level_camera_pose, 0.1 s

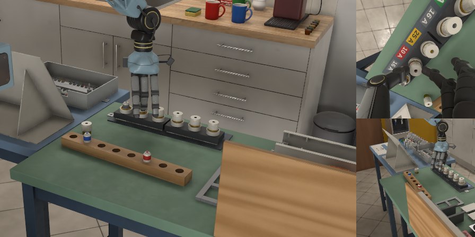R -82 663 1525, 1 100 -7, 18 -7 -98, 27, tips 0 -26 175, 30 96 176, 0 24 178, -30 101 174. Camera 742, 2 43 90, 100 -5 0
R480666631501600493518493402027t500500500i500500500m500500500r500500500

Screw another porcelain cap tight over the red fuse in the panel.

R480666631499600493479493403013t500507498i500499501m500488496
